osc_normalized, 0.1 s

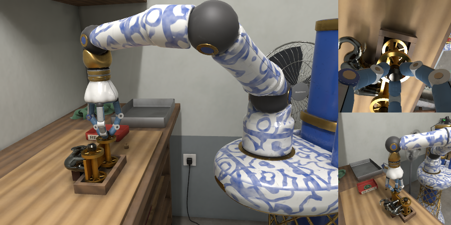R 521 -93 129, 0 0 -100, -77 64 0, 16, tips 0 -16 147, 14 8 146, -14 8 146. Base. Camera 512 614 378, -24 -93 -28, -97 26 -3

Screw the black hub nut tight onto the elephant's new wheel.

[0.000, 0.000, 0.000, -0.001, -0.005, -0.025, 0.75, 0.000, -0.007, 0.000, 0.000, 0.000, 0.000, 0.000, 0.000, 0.000, 0.000, 0.000, 0.000]
